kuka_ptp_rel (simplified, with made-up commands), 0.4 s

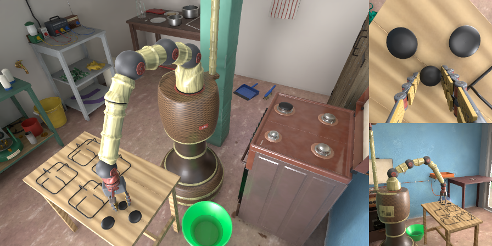R joints 57 63 7 80 0 30 135, 398 -564 661, 0 0 -100, -22 -98 0, 46. Torso joints 205. Base. Camera 1055 -500 1658, -69 30 -66, 44 90 -4

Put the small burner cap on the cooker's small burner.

PTP_REL {A1 0.40, A2 -5.68, A3 0.21, A4 3.95, A5 2.23, A6 0.68, A7 -2.81}
GRIP(41.8)
